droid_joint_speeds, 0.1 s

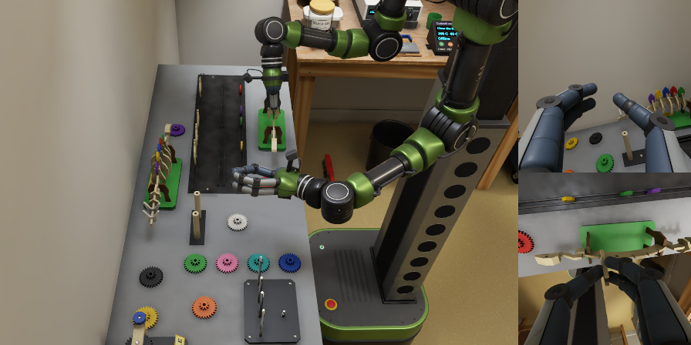R joints -8 -3 108 34 -102 109, 411 -126 1014, -10 -13 -99, 0 -99 13, 0, tips 0 -8 144, 12 8 146, -12 8 146. L joints 31 -17 100 85 -71 -25, 525 280 1128, 99 -5 12, -1 -94 -34, 22, tips 0 20 145, 12 -19 147, -12 -19 147. Torso joints 830. Base. Camera 546 1059 1945, -6 -69 -72, -100 4 5

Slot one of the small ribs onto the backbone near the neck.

[0.00, -0.02, -0.01, 0.00, 0.03, -0.02, 1.00, 0.000, -0.005, 0.009, 0.000, 0.000, 0.000, 0.000, 0.000, 0.000, 0.01, -0.01, 0.01, 0.00, -0.01, 0.00, 0.83, 0.000, 0.000, 0.000, 0.000, 0.000, 0.000, 0.000, 0.000, 0.000, 0.000, 0.000, 0.000, 0.00]
